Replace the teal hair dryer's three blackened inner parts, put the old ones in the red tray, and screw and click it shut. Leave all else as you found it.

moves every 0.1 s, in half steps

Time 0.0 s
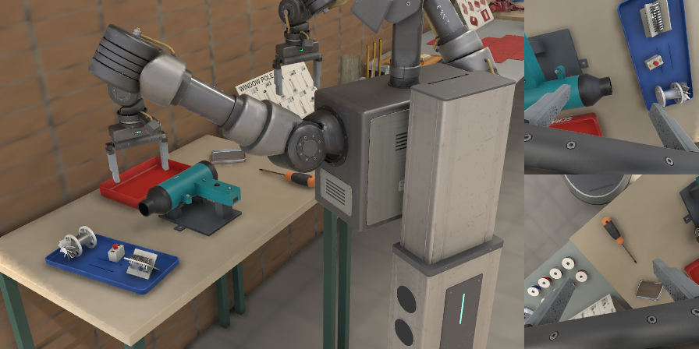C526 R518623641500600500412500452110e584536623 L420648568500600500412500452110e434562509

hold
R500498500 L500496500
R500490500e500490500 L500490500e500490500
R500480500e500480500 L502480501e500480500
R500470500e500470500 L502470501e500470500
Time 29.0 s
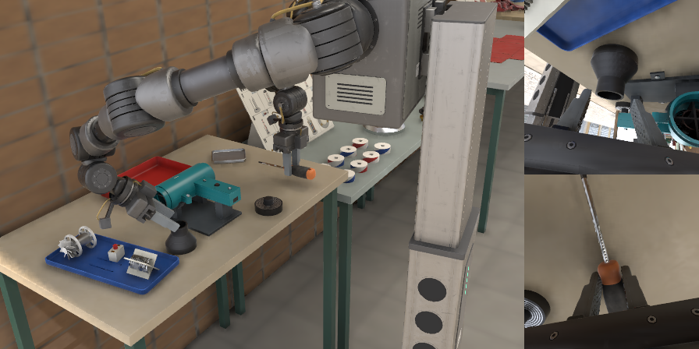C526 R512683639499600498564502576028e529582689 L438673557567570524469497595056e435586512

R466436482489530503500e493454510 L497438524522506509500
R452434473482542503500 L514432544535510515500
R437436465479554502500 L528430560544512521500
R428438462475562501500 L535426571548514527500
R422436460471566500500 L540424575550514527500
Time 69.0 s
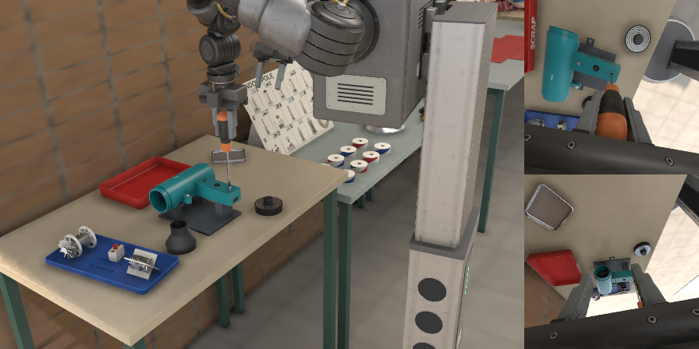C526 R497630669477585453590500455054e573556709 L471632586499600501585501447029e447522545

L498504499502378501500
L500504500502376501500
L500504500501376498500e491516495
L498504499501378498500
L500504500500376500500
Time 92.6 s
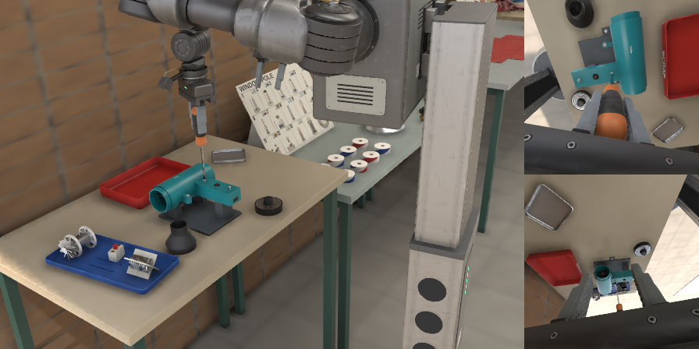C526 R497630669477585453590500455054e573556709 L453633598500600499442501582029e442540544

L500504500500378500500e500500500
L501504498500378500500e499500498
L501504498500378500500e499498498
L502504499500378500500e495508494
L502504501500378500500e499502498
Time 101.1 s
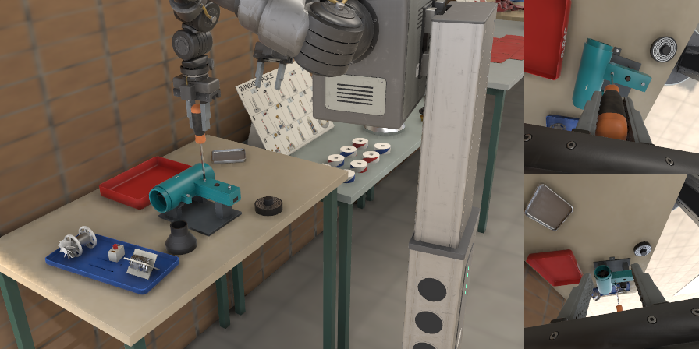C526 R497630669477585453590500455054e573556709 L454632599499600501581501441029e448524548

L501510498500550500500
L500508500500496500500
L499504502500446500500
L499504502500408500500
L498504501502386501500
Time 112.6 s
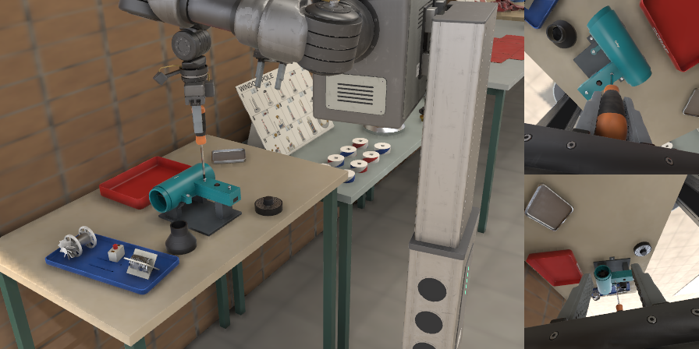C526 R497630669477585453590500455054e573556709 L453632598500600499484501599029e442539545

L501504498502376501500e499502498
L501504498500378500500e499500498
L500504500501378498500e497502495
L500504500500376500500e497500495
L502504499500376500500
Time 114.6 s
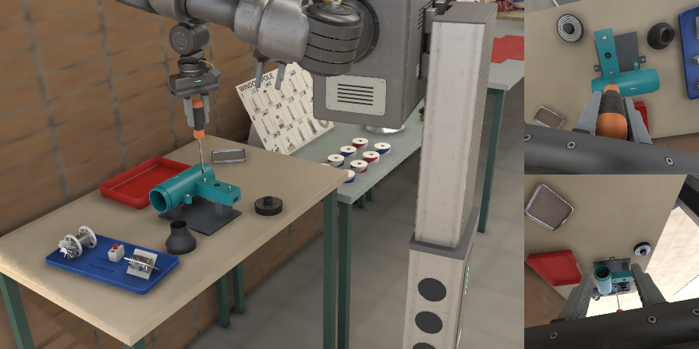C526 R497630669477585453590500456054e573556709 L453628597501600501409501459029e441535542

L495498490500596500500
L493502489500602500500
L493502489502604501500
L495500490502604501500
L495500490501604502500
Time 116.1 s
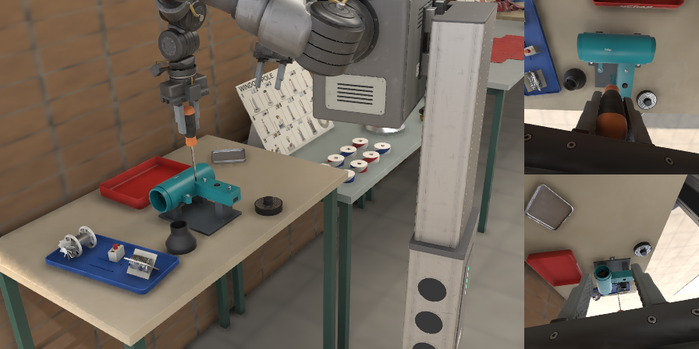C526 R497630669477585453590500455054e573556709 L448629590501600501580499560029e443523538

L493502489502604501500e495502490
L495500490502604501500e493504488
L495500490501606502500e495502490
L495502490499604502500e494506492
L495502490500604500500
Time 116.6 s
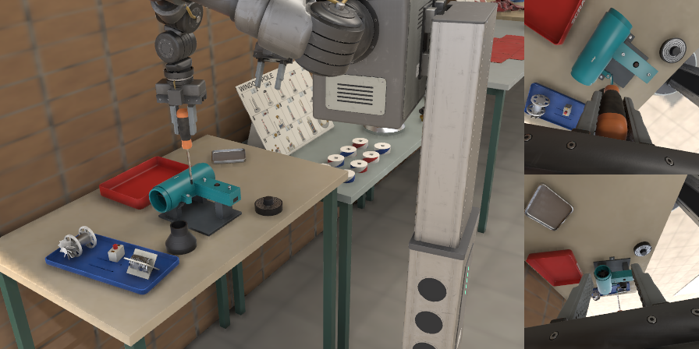C526 R497630669477585453590500456054e573556709 L446630587501600501594500467029e442524536

L495502490500606500500e495502490
L493500489501606502500e497500491
L495502490502602501500e493506488
L494500492500592500500e495504490
L496500493500578500500e499496496
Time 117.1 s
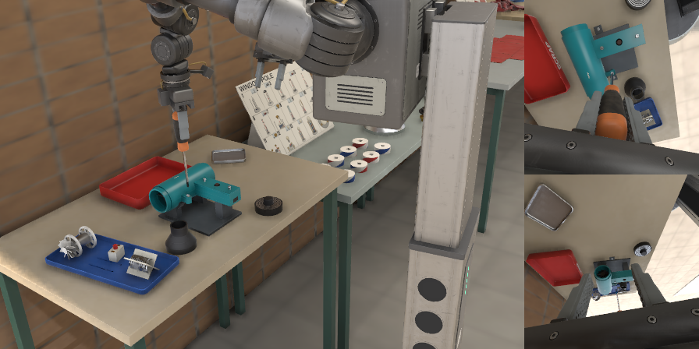C526 R497630669477585453590500455054e573556709 L445630585501600501538501407029e440524533

L497500495499556502500
L499500498499536502500
L501502498500518500500
L501504498
hold
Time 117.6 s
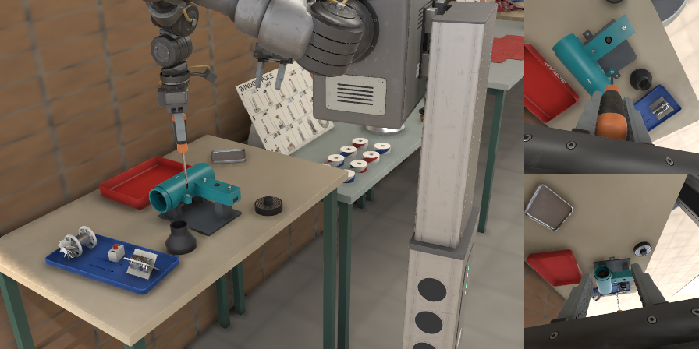C526 R497630669477585453590500455054e573556709 L444631584501600501508501400029e441523533

hold
L500500500
hold
L502502501500508500500
L500512500500542500500
L501524498500574500500
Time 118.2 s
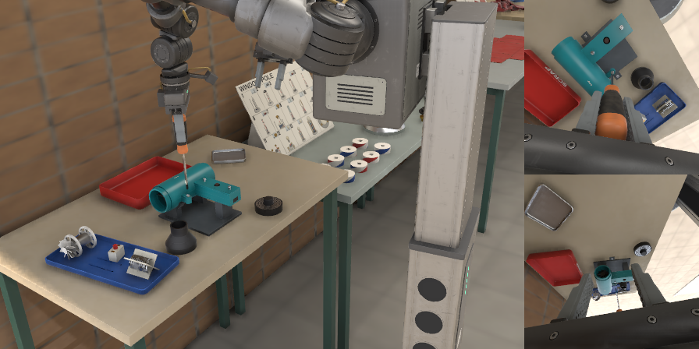C526 R497630669477585453590500455054e573556709 L444632584501600501502501400029e441524534

L501526498500556500500
L500520500500516500500
L500510500500472500500
L500506500500436500500
L500506500500408500500
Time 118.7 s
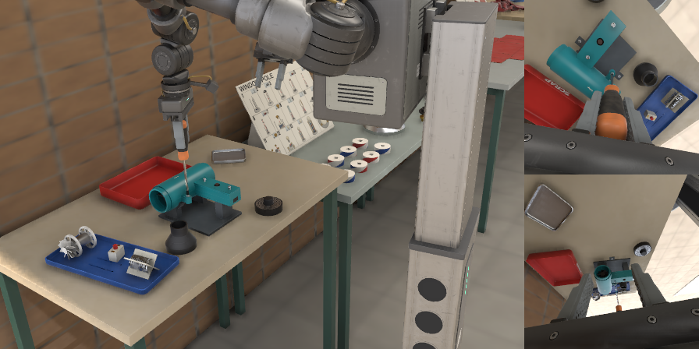C526 R497630669477585453590500455054e573556709 L444636584500600501493501400029e440527535

L499506502500390500500
L498506501500384500500e489520488
L498506499502380501500
L498506499502380501500
L498504499500382500500
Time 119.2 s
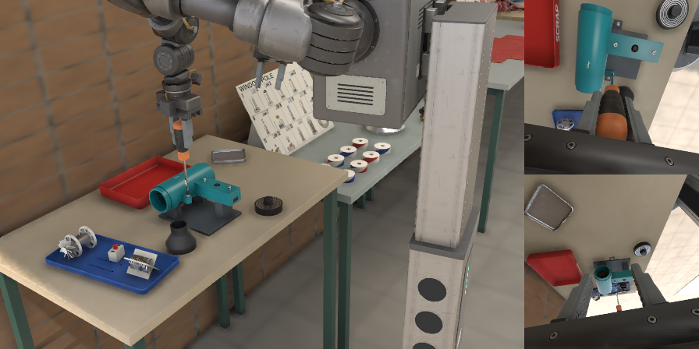C526 R497630669477585453590500455054e573556709 L444636584499600501583501444029e438533533

L498504501501382498500
L498504499502382501500
L498504499502382501500e492522491
L498504499502382501500
L498504499502382501500
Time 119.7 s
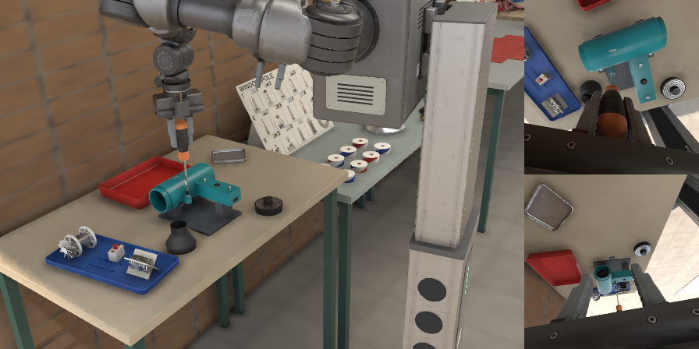C526 R497630669477585453590500455054e573556709 L444636584499600500588501547029e436539531

L498504499502382499500
L498504499502380499500e494522492
L498504499502382501500e500502500
L501504498502384501500
L501504498502382501500e501496498
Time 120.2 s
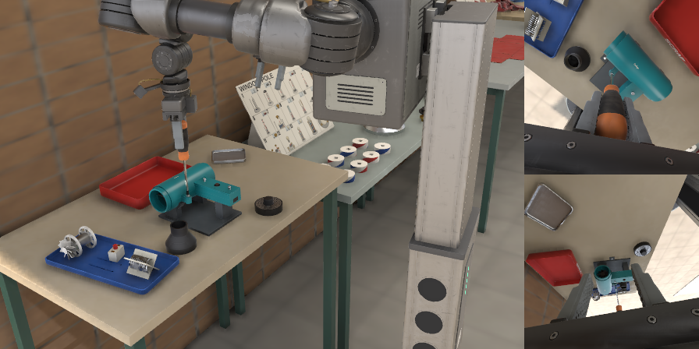C526 R497630669477585453590500456054e573556709 L443636584499600499499501600029e435543530

L500504500500382500500
L500504500500380500500e499504498
L501504498502382501500e499502498
L501504498502382501500
L500504500502382501500e499502498
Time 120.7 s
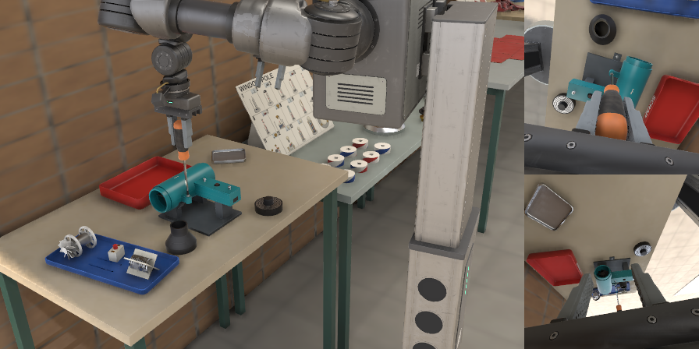C526 R497629669477585453590500455054e573556709 L444636584500600499411501546029e434543529

L500504500500380500500e499502498
L500504500500380500500e497508495
L502504501500382500500e499498496
L500504500502384501500
L502504501502390501500
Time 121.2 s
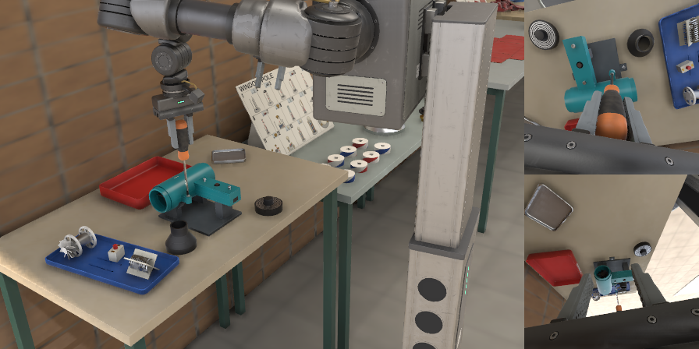C526 R497630669477585453590500456054e573557709 L444636584501600500418501443029e434543529

L500504500500430500500
L498504499501474498500
hold
hold
L500496500500516500500e503488505
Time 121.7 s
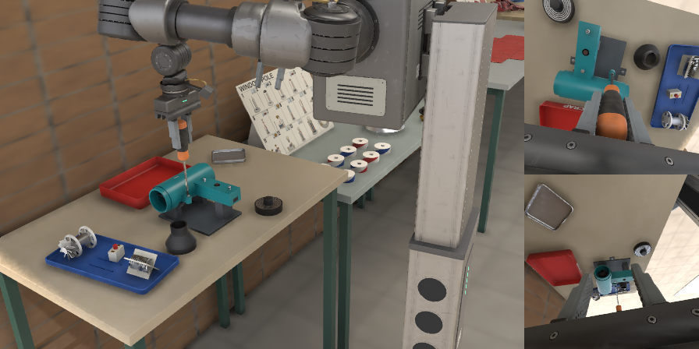C526 R497630669477585453590500455054e573556709 L444636584501600500439501421029e434545528

L500490500500540500500
L500490500500574500500
L499496498500602500500e507474506
L499496498500616500500
L498498499500618500500
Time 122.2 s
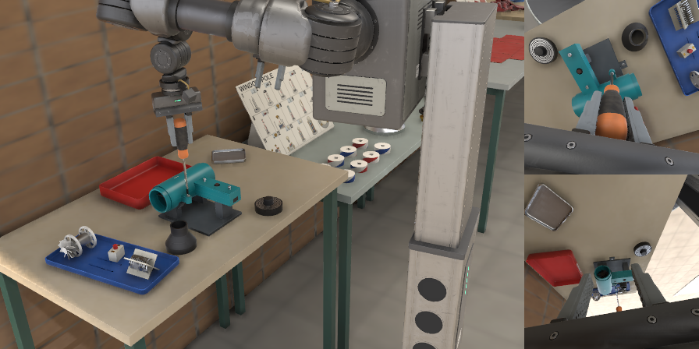C526 R497630669477585453590500456054e573557709 L444635584501600500402501482029e435539529

L498498499500618500500
L498500501500618500500e509472511
L498500501502620501500
L500498500502620501500
L500498500500620500500e513474514
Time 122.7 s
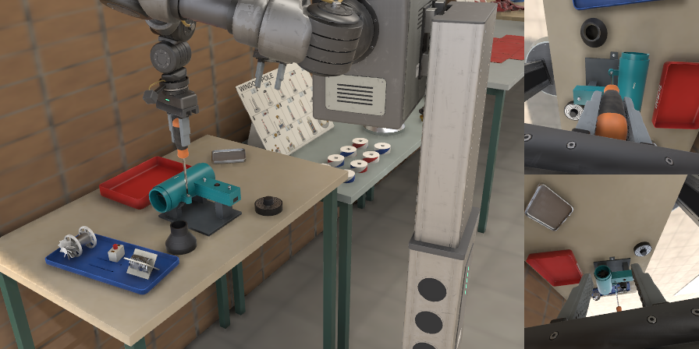C526 R497630669477585453590500455054e573556709 L443635584500600499441501580029e437533532

L499500502499618502500
L499500502500620500500
L502500501500620500500e503492503
L500498500500618500500
L500500500500618500500e500500500
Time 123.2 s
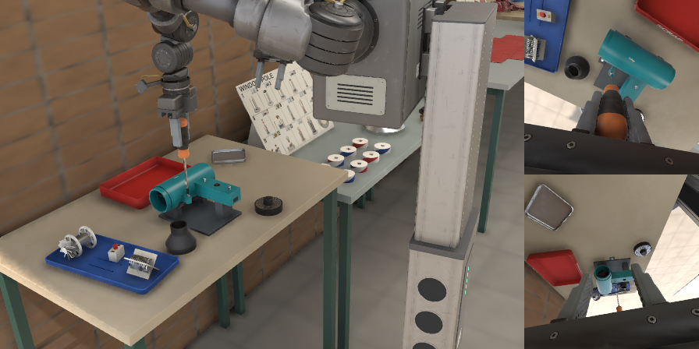C526 R497630669477585453590500455054e573556709 L443635584499600499545501589029e439528534

L502500501500620500500
L502500501500620500500e497506497
L502498501500620500500
L502500501500620500500e497502495
L502500501500620500500
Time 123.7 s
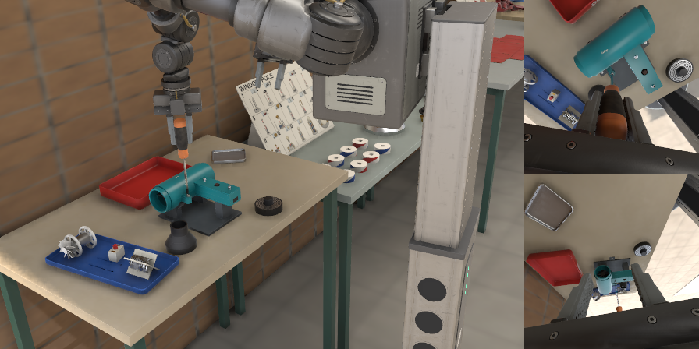C526 R497630669477585453590500455054e573556709 L444635585499600501600501498029e439529534

L502500499500614500500e499500498
L501504498500588500500e495512496
L501512498500552500500
L500510500501496498500
L499504502500446500500
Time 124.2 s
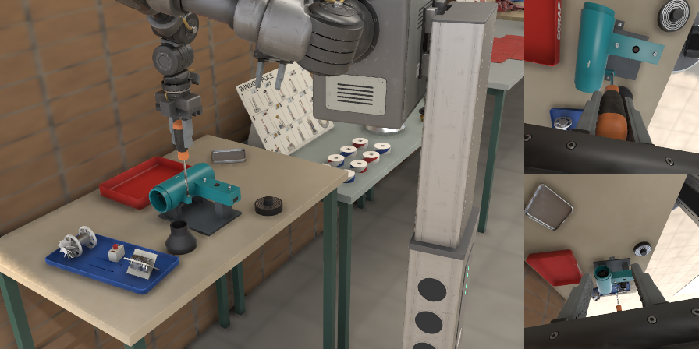C526 R497630669477585453590500455054e573556709 L444636584500600501582501442029e438530533

L499504502500408500500
L498504499500388500500
L498504499502378499500
L498504499502376499500e491524489
L498504499502376501500
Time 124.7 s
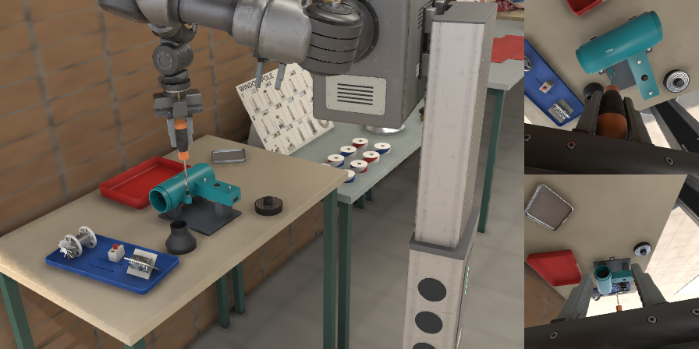C526 R497630669477585453590500456054e573556709 L444636584499600500593501536029e436536532

L500504500500378500500
L500504500500378500500e493520494
L499504498502376501500
L499504498502376501500e493520489
L499504498502376501500e496514493
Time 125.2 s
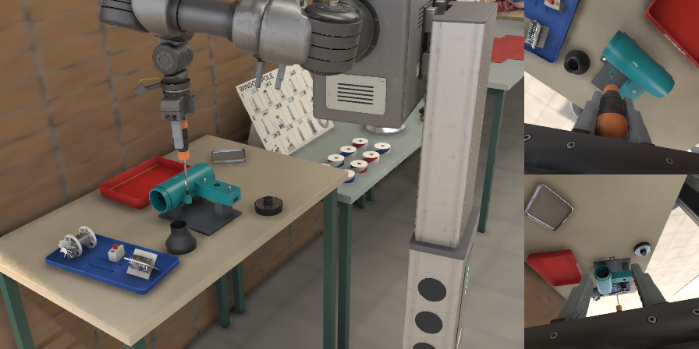C526 R497630669477585453590500455054e573556709 L443636584499600499508501600029e435541530

L501504498502378501500e499506498
L501504498502378501500
L500504500500378500500e499502498
L500504500500376500500e501498502
L502504501500376500500e499500498
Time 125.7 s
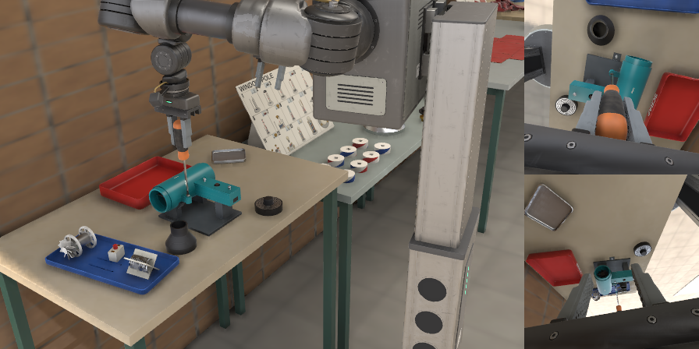C526 R497630669477585453590500455054e573556709 L444636584501600499414501550029e435542530

L502504501502378501500e499504498
L502504501502378501500
L500504500502376501500e498500493
L500504500502376501500
L500504500500384500500e497512495
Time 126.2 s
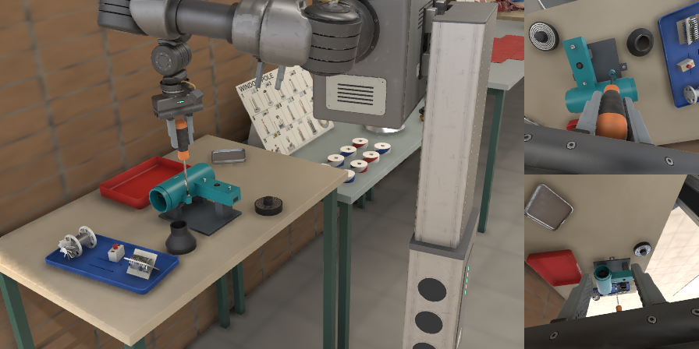C526 R497630669477585453590500456054e573556709 L444636584501600500417501444029e434543529

L500504500500428500500
L500504500500472500500
hold
hold
L498496499500516500500
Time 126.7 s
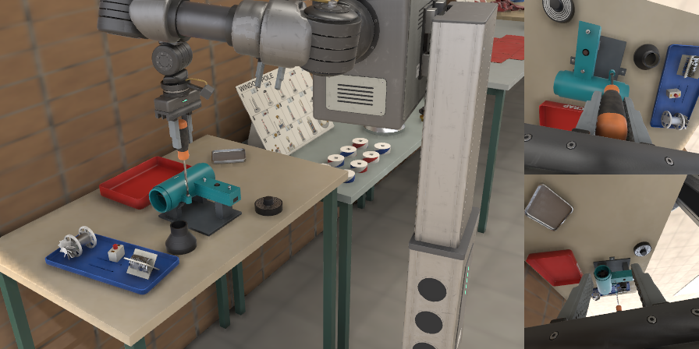C526 R497630669477585453590500455054e573556709 L444636584501600500439501420029e434544528

L498490499500540500500
L499490498500572500500
L501494498500602500500e505472504
L500498500500618500500
L498498499500618500500
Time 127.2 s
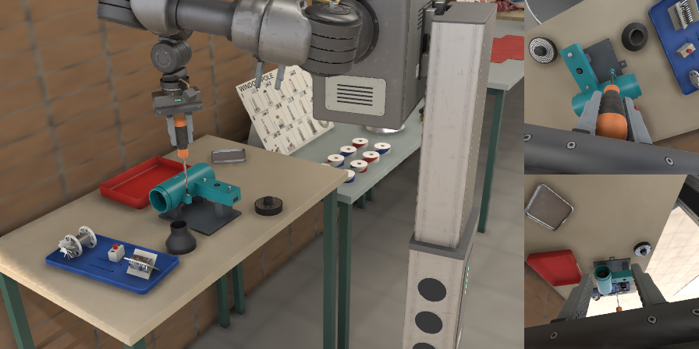C526 R497630669477585453590500455054e573556709 L444634584501600500402501482029e435539529

L498500499500618500500e508474509
L498500501500620500500
L498500501500620500500
L498498499500620500500e511474512
L500498500500618500500
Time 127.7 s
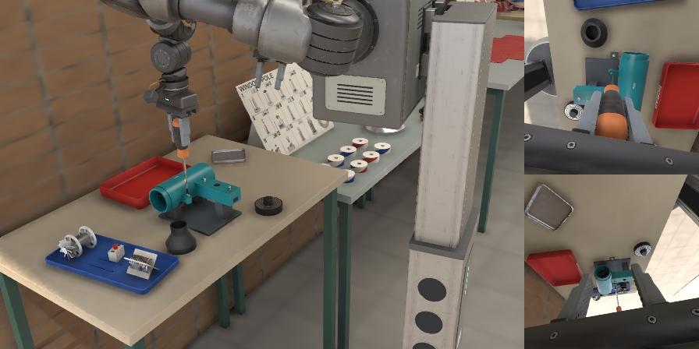C526 R497630669477585453590500455054e573556709 L443635584500600499440501580029e437532532

L499498502500620500500
L501500502500620500500
L499500502500620500500e505490506
L502500501500620500500
L502500501500620500500e499500498
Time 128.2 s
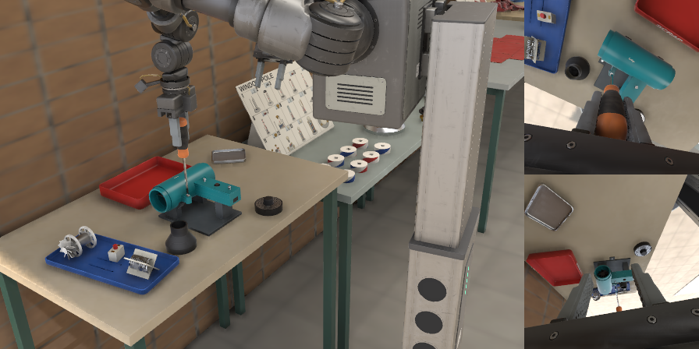C526 R497630669477585453590500455054e573556709 L443635584499600499546501589029e440528535

L502498501500620500500
L500500500500618500500e497504495
L502500501500618500500
L502500501500620500500e497502495
L502498501500622500500
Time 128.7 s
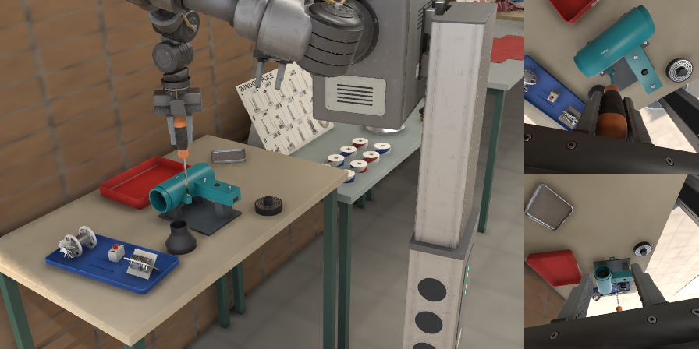C526 R497630669477585453590500456054e573556709 L444635585499600501600501497029e439528534

L502500499500614500500e495506494
L502506499500588500500
L501512498500550500500
L499508498498494499500
L499504502500446500500
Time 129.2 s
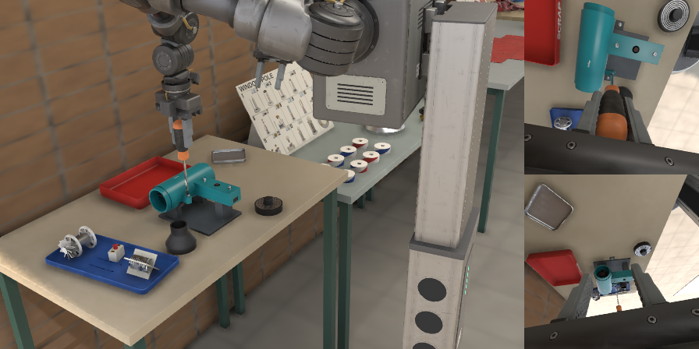C526 R497630669477585453590500455054e573556709 L444636584499600501582501442029e439530534

L498504499500408500500
L498504499501388498500
L498504499502380499500
L498504499502378501500
L498504499500378500500
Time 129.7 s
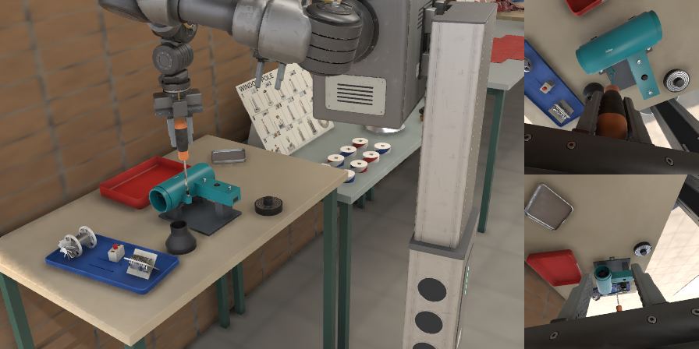C526 R497630669477585453590500455054e573556709 L444636584499600500593501536029e436536532

L498504499500376500500e493522494
L501504498502376501500e497514497
L501504498502378501500
L499504498502378501500
L499504498502376499500e494524492
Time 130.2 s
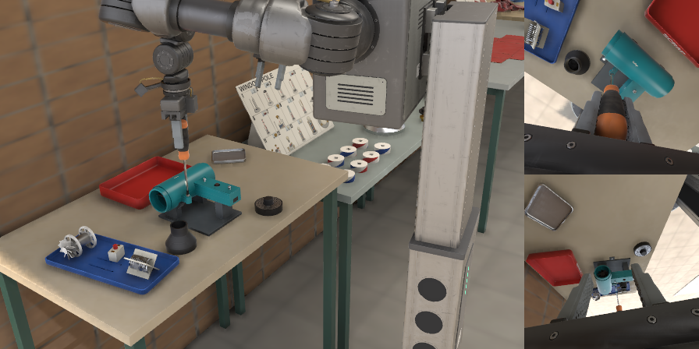C526 R497630669477585453590500456054e573556709 L444636584499600499508501600029e435541530

L498504499502376499500e499504498
L500504500500378500500
L502504501500378500500e499506498
L502504499502378501500e499498496
L502504499502378501500
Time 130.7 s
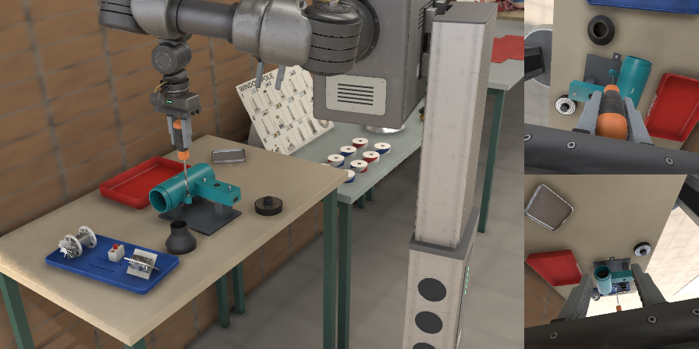C526 R497630669477585453590500456054e573556709 L444636584501600499419501559029e435542529

L500504500500378500500e499502498
L500504500500376500500
L502504501500376500500e497508495
L502504501502376501500e499498496
L500504500502386501500
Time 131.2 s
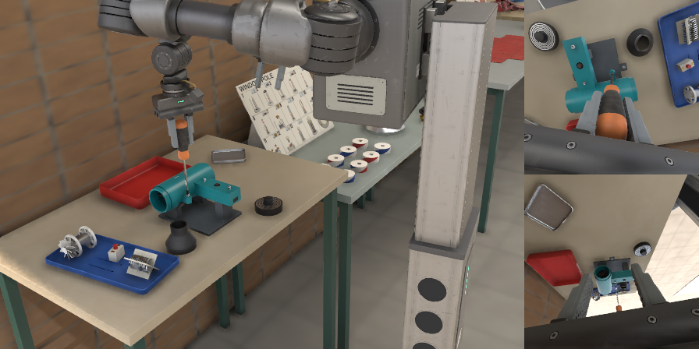C526 R497630669477585453590500455054e573556709 L444636584501600500417501444029e434542529

L500504500500426500500
hold
hold
hold
L501496498500516500500
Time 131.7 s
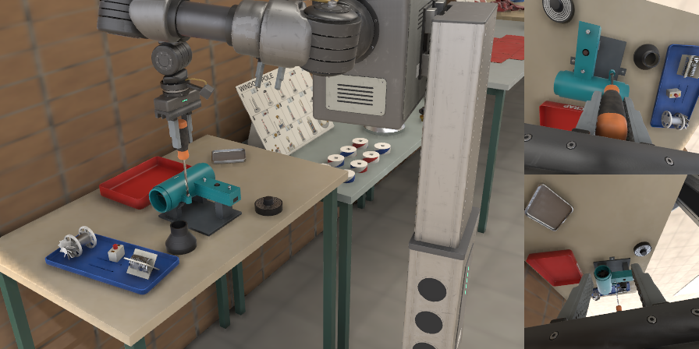C526 R497630669477585453590500455054e573556709 L444636584501600500439501421029e434544528

L499490498500538500500
L498490499500572500500e505472504
L498494499500602500500
L500498500500618500500
L498498499500620500500
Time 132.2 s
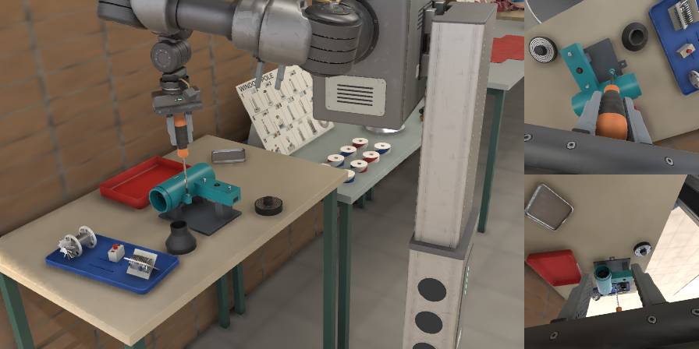C526 R497630669477585453590500456054e573556709 L444634584501600500404501470029e435538529

L498500499500620500500e509472511
L498500499500618500500
L498500501500620500500
L499498502500620500500e511474512
L499498502500618500500
